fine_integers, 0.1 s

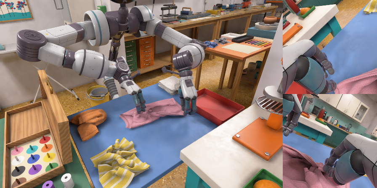R 693 -237 50, 47 0 -88, 86 -25 45, 0, tips 21 60 149, 34 63 153, 5 68 154. L 838 -60 52, 0 0 -100, -94 34 0, 16, tips 21 -40 154, 30 -76 154, 6 -77 155. Base. Camera 1323 -623 585, -73 46 -51, 55 83 -5
69328,-23651,5015,22127,17084,5522,0,2063,5966,14930,3385,6275,15314,533,6791,15387,83823,-5979,5198,18017,-25710,-10,1637,2112,-3959,15361,2999,-7611,15442,552,-7661,15452,0,0,0

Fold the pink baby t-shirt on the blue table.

69238,-23583,4617,22231,17005,5572,0,2572,8189,13779,2910,4667,14465,655,5649,14838,82576,-5690,4957,18002,-25697,-56,2117,2112,-3726,15361,3000,-7844,15447,560,-7837,15454,-3,-15,-1
